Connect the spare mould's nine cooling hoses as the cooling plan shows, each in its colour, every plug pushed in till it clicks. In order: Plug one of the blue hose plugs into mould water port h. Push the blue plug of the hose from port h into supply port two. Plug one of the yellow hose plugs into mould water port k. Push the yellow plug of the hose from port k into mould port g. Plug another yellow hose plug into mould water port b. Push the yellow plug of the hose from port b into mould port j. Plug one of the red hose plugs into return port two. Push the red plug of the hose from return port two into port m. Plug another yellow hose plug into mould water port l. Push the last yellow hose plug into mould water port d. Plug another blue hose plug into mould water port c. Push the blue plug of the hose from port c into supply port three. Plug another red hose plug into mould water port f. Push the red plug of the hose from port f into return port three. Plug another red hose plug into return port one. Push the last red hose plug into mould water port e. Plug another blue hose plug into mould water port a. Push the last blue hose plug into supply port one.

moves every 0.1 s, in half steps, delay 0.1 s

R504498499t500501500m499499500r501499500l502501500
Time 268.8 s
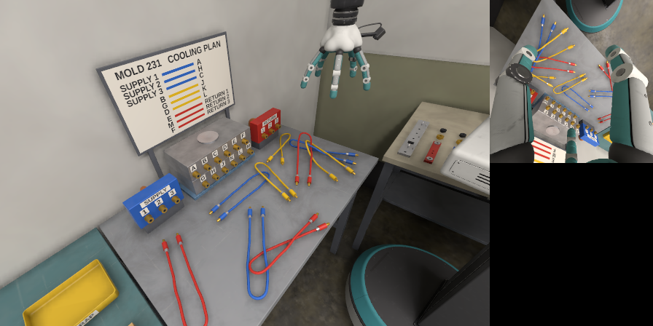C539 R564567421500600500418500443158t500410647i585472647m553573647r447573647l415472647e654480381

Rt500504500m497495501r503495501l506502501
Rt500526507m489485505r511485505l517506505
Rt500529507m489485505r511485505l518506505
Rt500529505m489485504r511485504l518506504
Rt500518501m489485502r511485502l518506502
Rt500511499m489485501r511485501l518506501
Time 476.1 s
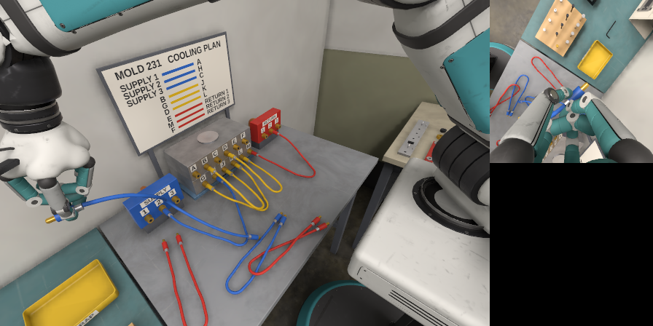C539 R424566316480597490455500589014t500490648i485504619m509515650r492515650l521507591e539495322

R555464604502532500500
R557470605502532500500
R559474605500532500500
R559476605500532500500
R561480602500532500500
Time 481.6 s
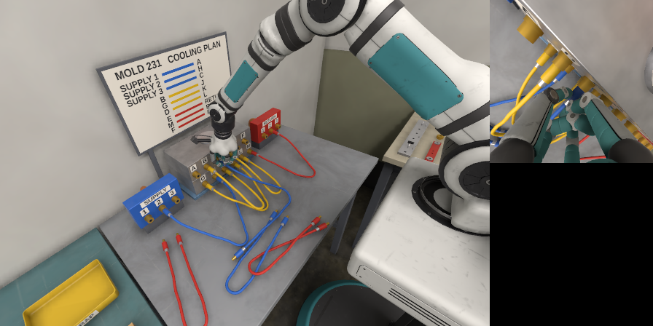C539 R469639424485597518578501562014t500489648i485504619m510514650r492515650l521507591e539510365

Rt500488501m503504500r496504500
Rt500487501m504506500r494505500
Rt500486502m503505500r493505500
Rt500488500m501501499r498501499
Rt500499498m500499498r500499498
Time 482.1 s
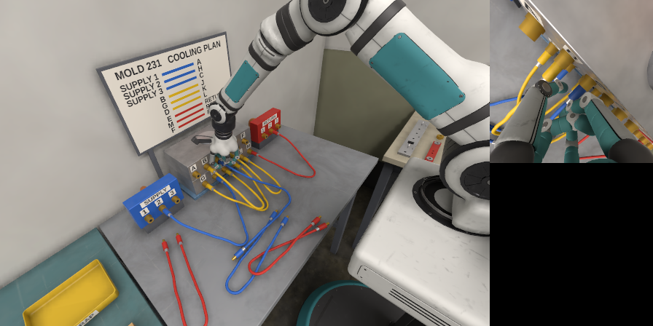C539 R470639423485597518578501562033t500476649i485504619m514520650r487520650l521507591e539510364

Rt500505497m499498498r501498498
Rm500499498
Rt500503499
Rr499500499
Rt500499501
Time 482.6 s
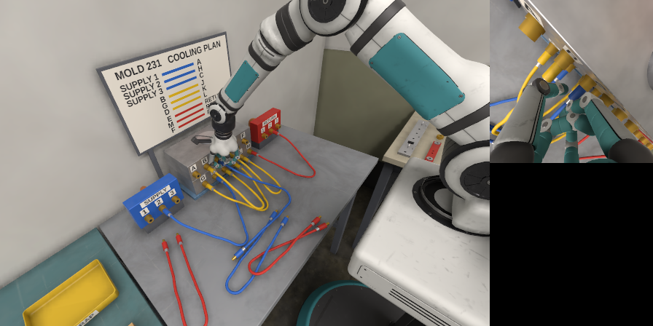C539 R470639423485597518578501562028t500478646i485504619m513518647r487518647l521507591e539510364

hold
R506494499
R512472491
R521452476500498500500
R526462440500482500500
R526486407498466499500
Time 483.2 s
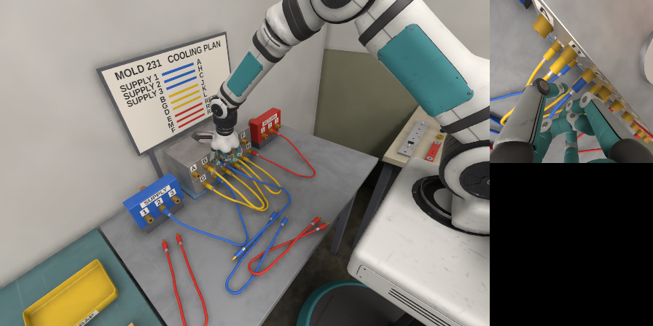C539 R472633421485597518578501562029t500477647i485504619m513518647r487518647l521507591e542505362

R523498395497452497500
R520500398497442497500
R519500403497436497500
R520500404499432496500
R518500407499430496500
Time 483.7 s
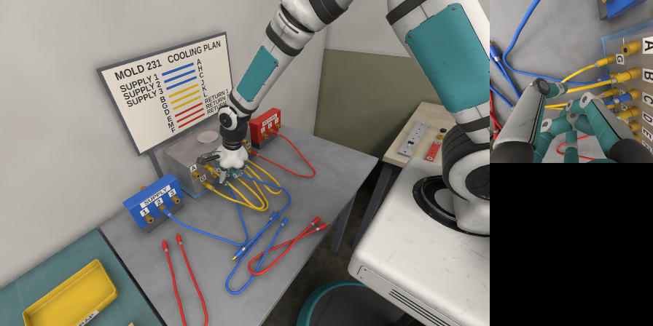C539 R478632391481598507536500593029t500477647i485504619m513518647r487518647l521507591e547496351

R518500407499430496500
R518502407499430496500
R518508407499432496500
R516518407499434496500
R515532410501436496500
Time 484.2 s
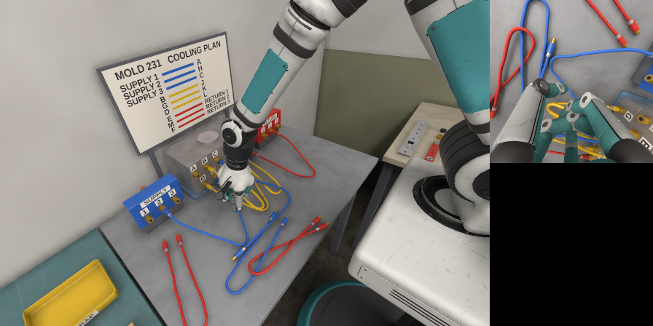C539 R482634365484599496471499596029t500477647i485504619m513518647r487518647l521507591e549491342

R513556427501444496500
R507572447500454498500
R503568472500472500500
R502552491500488500500
R504526499
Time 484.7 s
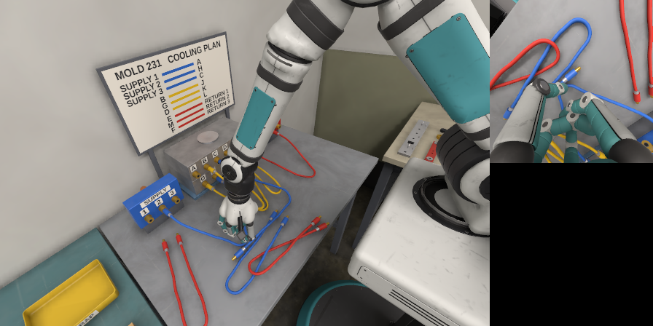C539 R484650350489599492435499576029t500477647i485504619m513518647r487518647l521507591e539498339

R504506499
hold
hold
R492514494500498500500
R484528487500496500500
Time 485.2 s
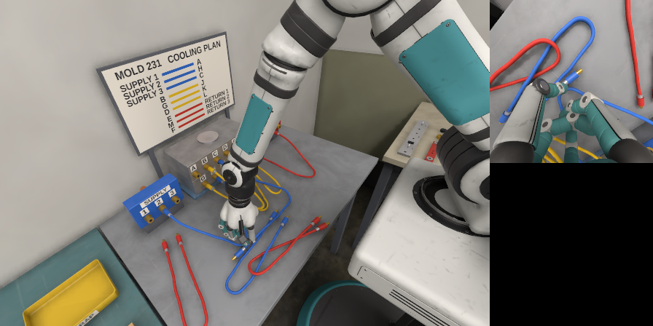C539 R484653349489599491435500576029t500477647i485504619m513518647r487518647l521507591e536500340

R480534484500496500500
R482534484500496502500
R486532487
R494524491
R497512497
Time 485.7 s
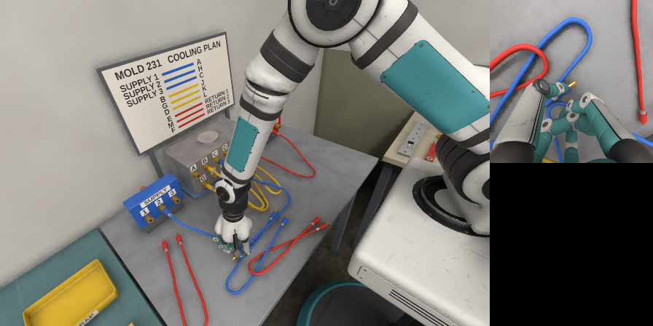C539 R479662346490599491432499574029t500477647i485504619m513518647r487518647l521507591e529508339

R502502500500500500500
hold
hold
R504500499
R505502497
R507504494
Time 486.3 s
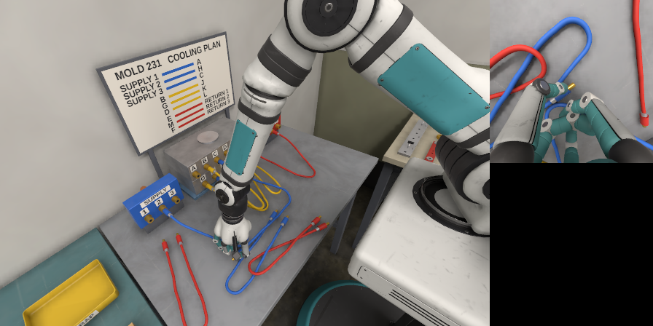C539 R478663345490599491432499574029t500477647i485504619m513518647r487518647l521507591e528509339

R508504492
R508506492
R509506494
R510504500
R511506503
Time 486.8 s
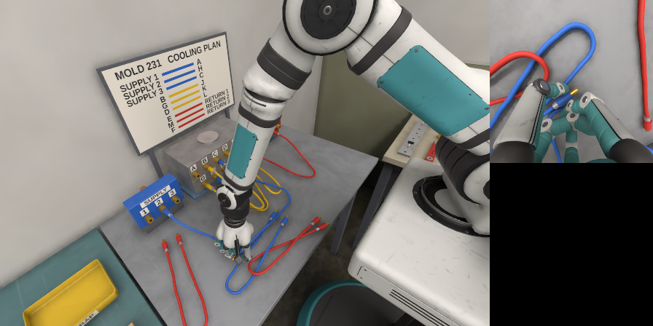C539 R480665344490599491432499574029t500478646i485504619m513518647r487519647l521507591e527510339

R512506505t500498501
R512506507
R513506509
R513506511
R500498498500500500500
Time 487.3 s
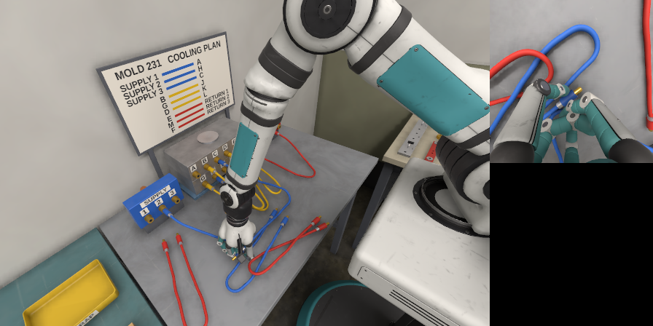C539 R481665345489599491432500574027t500481645i485504619m513518647r487519646l521507591e527509340

hold
hold
hold
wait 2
R502500501
R499500504
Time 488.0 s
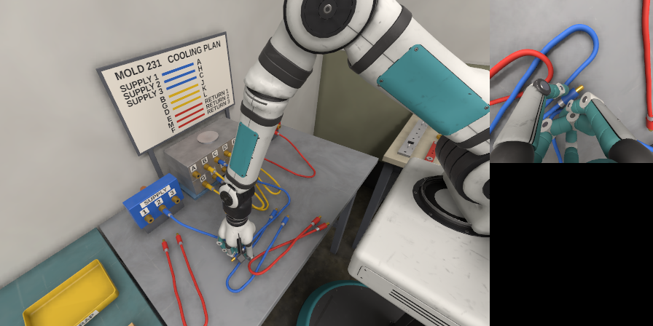C539 R481665344490599491432500574027t500480646i485504619m513518647r487518646l521507591e527509340

R496502507
R494502510
R494504510
R495508512
R497508511
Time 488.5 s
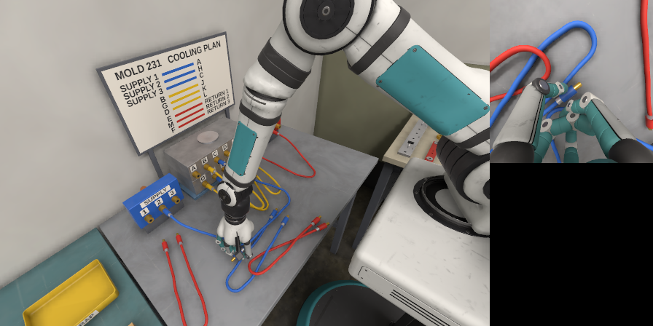C539 R480665346490599490432501574029t500477647i485504619m513518647r487517646l521507591e527510340

R498508509
R503502497
hold
R502502500
hold
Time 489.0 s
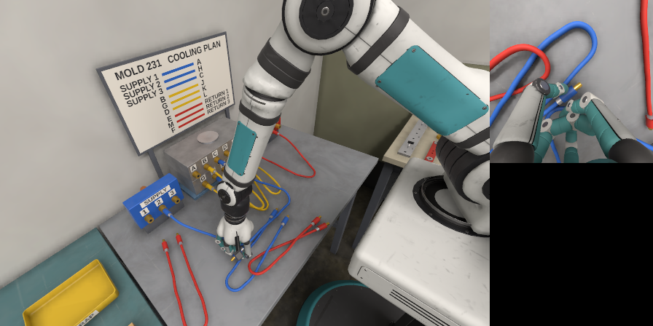C539 R480665346490599490432500574028t500478646i485504619m513518647r487517646l521507591e527510340

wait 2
R502504500t500513499m495494500r505494500
Rt500517495m491489493r508489494
R500504502t500518494m491488493r508489494
Rt500521489m491487491r509487491
Rt500521489m493486491r507487491
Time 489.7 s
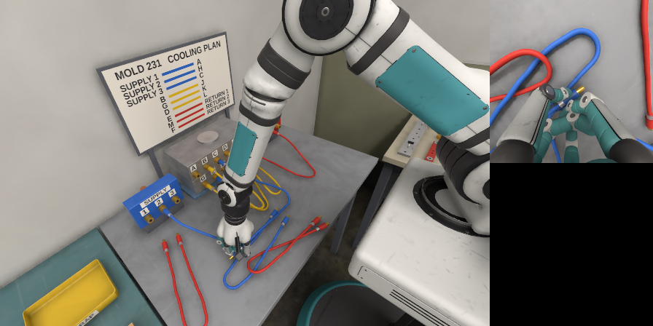C539 R480665346490599491432500574012t500488645i485504619m507513644r492513644l521507591e527510340

Rt500524483m494486491r506486491
Rt500526482
hold
Rm495485490
hold
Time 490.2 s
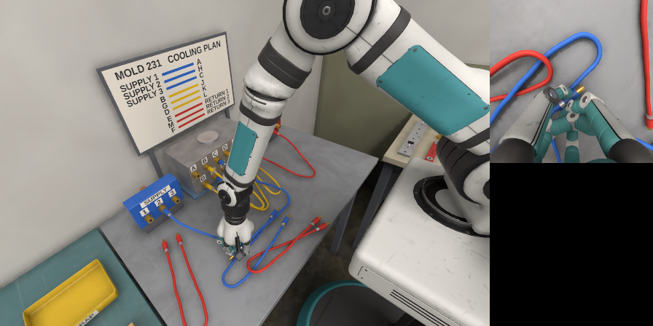C539 R480665345490599490432500574011t500489647i485504619m506513644r493514645l521507591e527510340

hold
R484500494
R468498485
R460502481
R465506482
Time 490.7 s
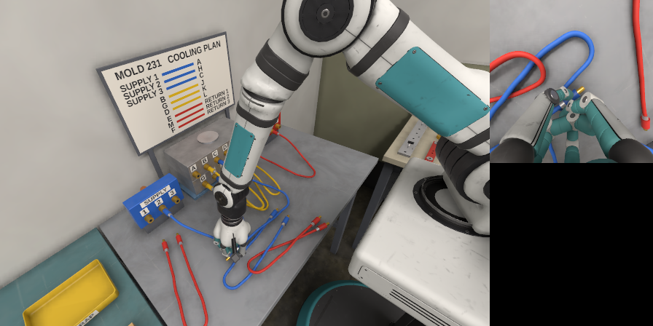C539 R477665344490599491432500574011t500492646i485504619m506515645r493515645l521507591e526511339

R481506488
hold
Rt500520485
Rm496481489
Rt500507493m502501498r498501498
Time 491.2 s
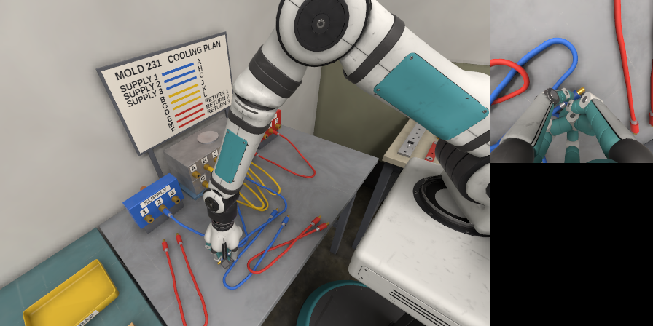C539 R472665342490599491432500574011t500494645i485504619m505516645r492516645l521507591e524512337

Rt500487503m506505500r494505500
R502504500m508504500
Rt500487503m509504500r492505500
Rt500487502m503502501r496502501
Rm500500502r500499501
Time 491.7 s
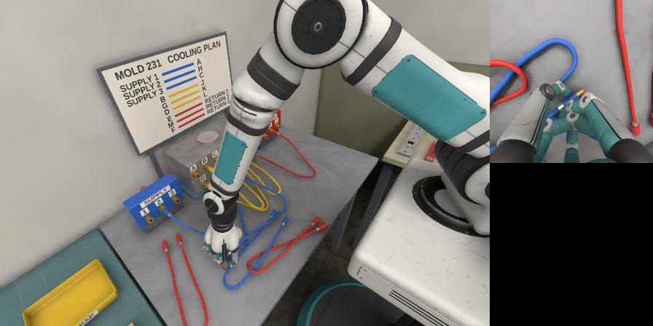C539 R471666341490599491432500574028t500481647i485504619m513520644r487520645l521507591e524513337

Rt500498499m499498502r502497502
Rt500504497r502497501
Rt500503498
Rt500501500
hold
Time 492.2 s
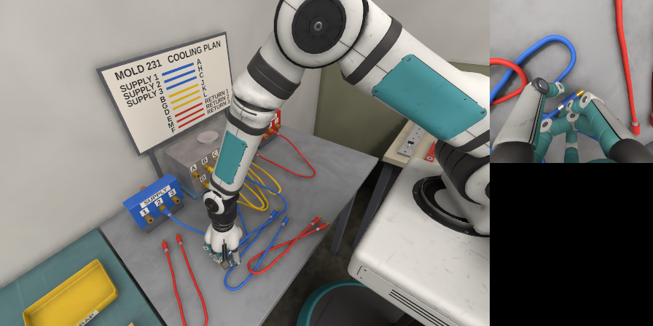C539 R471666341490599491432500574030t500477646i485504619m513519646r486519647l521507591e524513337

hold
R508498506508504492500
R512500516517508485500
R508500515514506488500
R504498507507504494500
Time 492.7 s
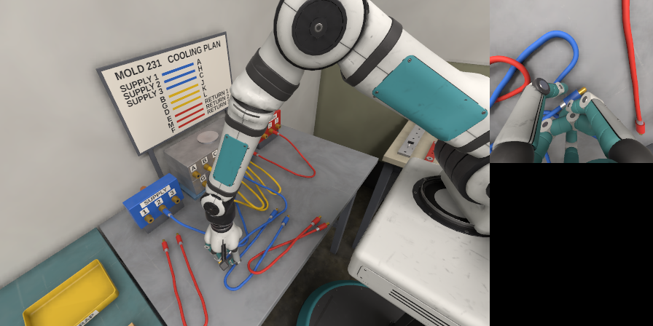C539 R473666343495600497434499575030t500477647i485504619m513519646r487518647l521507591e523513336

hold
hold
hold
R502496500
hold
hold
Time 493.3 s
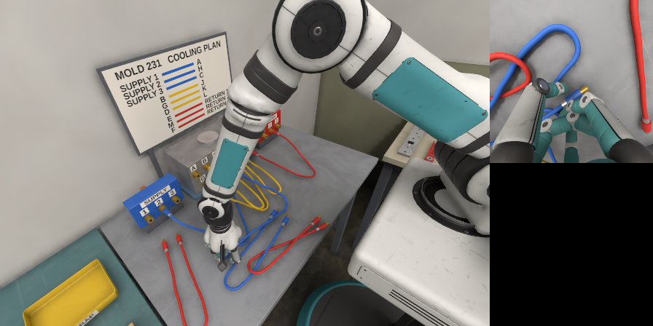C539 R473666344498600500436498577029t500477647i485504619m513519646r487518646l521507591e523514335

R504498501
hold
Rt500504500m498496500r502497500
Rt500511500m496494500r504494500
Rt500510500m496494500r504494500
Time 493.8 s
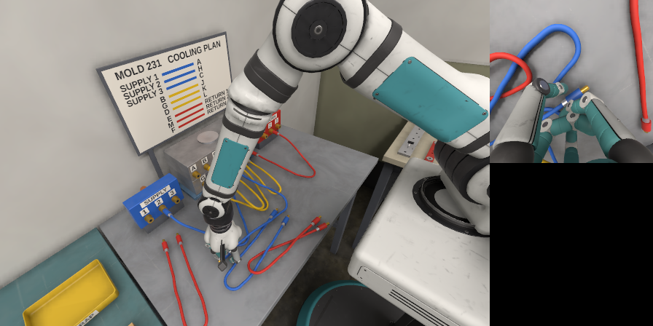C539 R473665344498600500436498577028t500478647i485504619m513518646r487518647l521507591e523513335

Rm496494500r504494500
Rt500505499m496494500r504495500
Rt500507497m496493499r504494499
Rt500512494m496493499r505493498
Rt500515491m495492497r506491496
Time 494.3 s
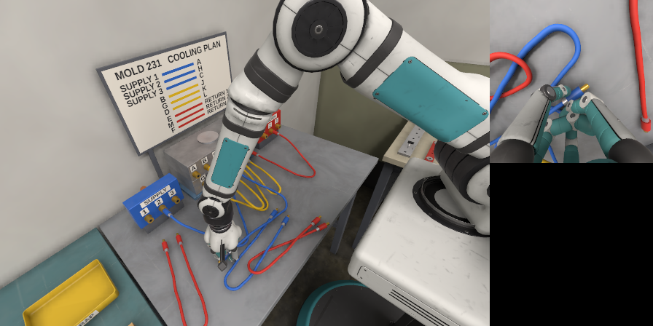C539 R473665344498600500436498577016t500485648i485504619m510514649r491513649l521507591e523513335

Rm494489495r508489494
Rm492485492r509487492
hold
hold
hold
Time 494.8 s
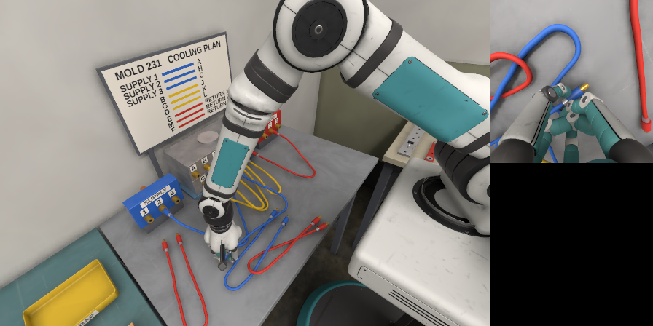C539 R473665344498600500436498577014t500486647i485504619m509513649r491513649l521507591e523513335

Rt500524487m491488492r509487492
Rt500525486m490487491r509487491
Rm490486491
Rt500522486m490484490r510484490
Rm490482489r510482489
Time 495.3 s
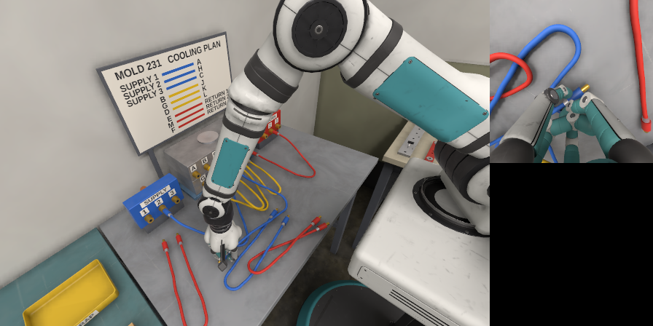C539 R473665344498600500436498577015t500489648i485504619m509515650r491515650l521507591e523513335

hold
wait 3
R502488500
R500474502
R491456513500504500500
R481444523499510502500
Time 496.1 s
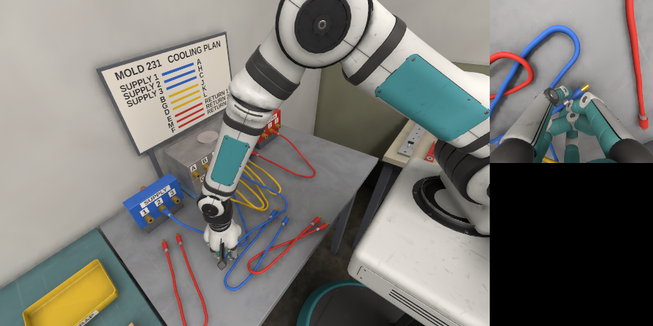C539 R473664344498600500436498577015t500489648i485504619m509515650r491515650l521507591e524512335

R474448529499528502500
R469456532499548502500
R467464535497556503500
R469470532497558505500
R473478531499560504500
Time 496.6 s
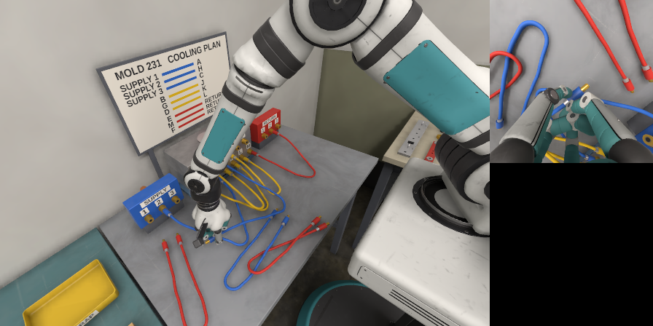C539 R465651352495600499463499593015t500489648i485504619m510515650r492515650l521507591e529507338

R473482531499558504500
R472486530500558506500
R470488530501558506500
R471490532501558506500
R469492534501560506500
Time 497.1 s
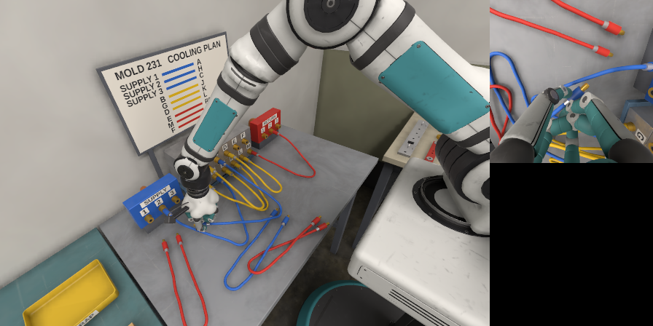C539 R456646361491600503518499598014t500489648i485504619m510514650r492515650l521507591e528508340

R467492535501560506500
R464492538501556504500
R456500546501548504500
R447508552503540503500
R452516549502524501500
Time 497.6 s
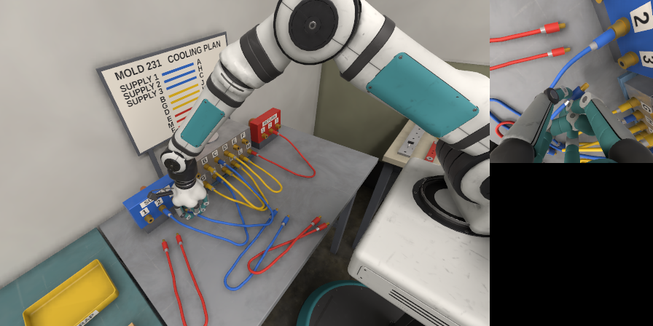C539 R447645370490599508562500578014t500489648i485504619m510514650r492515650l521507591e524515344

R464520538
R482514519
hold
hold
hold
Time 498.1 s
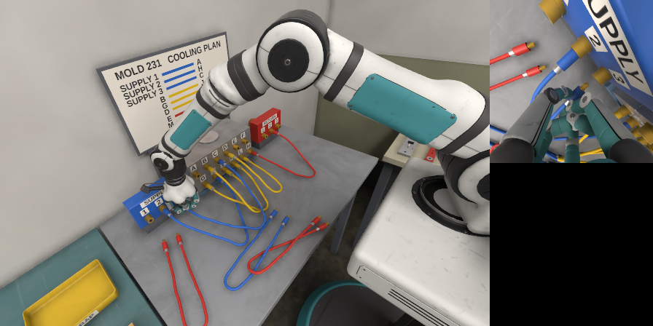C539 R437650380491599510573500568015t500489648i485504619m511514650r493516650l521507591e519525347

R500498502506508507500
R499498504511514512500
R500496502508510508500
hold
hold
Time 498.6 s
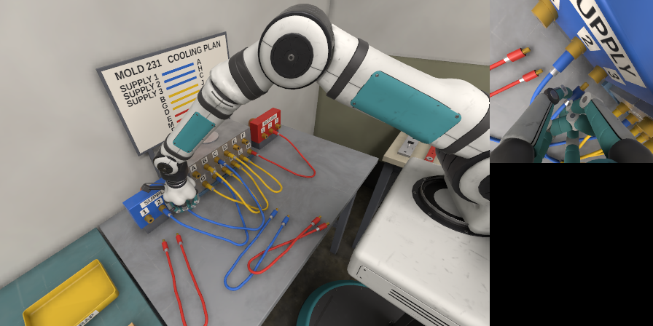C539 R437650380486598516577500563015t500489648i485504619m511514650r493515650l521507591e520523346

hold
R499496504496504499500
R494496508493506496500
R492496510
R492498510500502498500
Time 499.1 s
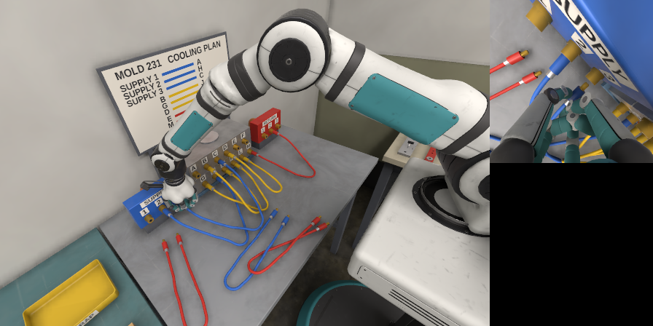C539 R435649382489598514579501561014t500489648i485504619m511514650r493516650l521507591e519524347

R494498508
R494496508
hold
hold
hold
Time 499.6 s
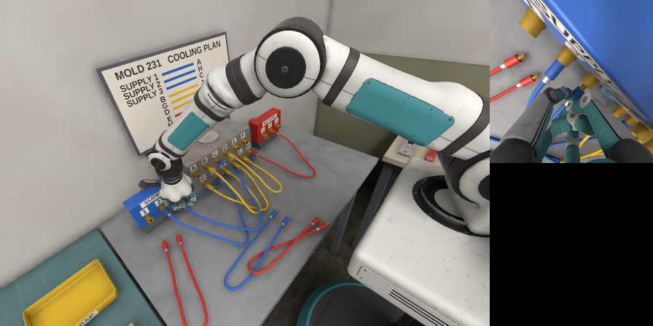C539 R434649383490599514579500561015t500489648i485504619m510514650r493516650l521507591e518527348

hold
R496494507
R491494513
R487492516
R487492516
R486490520
